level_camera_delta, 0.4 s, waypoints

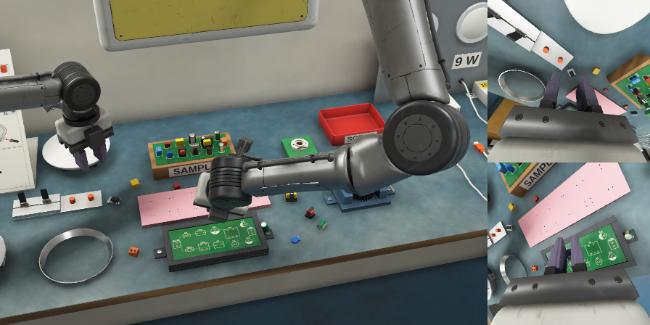R -53 799 845, -18 81 56, 96 26 -6, 11. L -314 777 954, 0 100 0, 74 0 67, 30. Base. Camera 1703, 0 64 77, 100 0 0

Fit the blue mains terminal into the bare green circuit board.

R432519445504472480489 L506533466500446499500 B500500500
